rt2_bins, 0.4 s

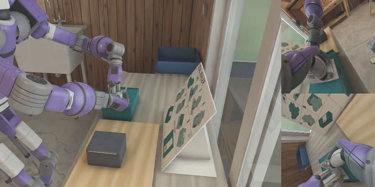R 520 110 121, 1 100 0, 66 -1 -75, 0, tips 15 43 124, 17 53 125, 6 45 62, -10 44 56. L 457 149 88, 1 1 -100, -14 99 1, 31, tips 15 -24 124, 24 -70 125, 7 -70 125, -10 -40 66. Base. Camera 700 -872 646, -9 88 -47, 99 11 1

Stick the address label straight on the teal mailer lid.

0 127 128 128 128 128 128 255 128 128 128 128 128 128 128 128 128 128 128 128 128 128 122 128 128 128 174 128 128 128 128 128 128 128 128 128 128 128 128 128 128 128
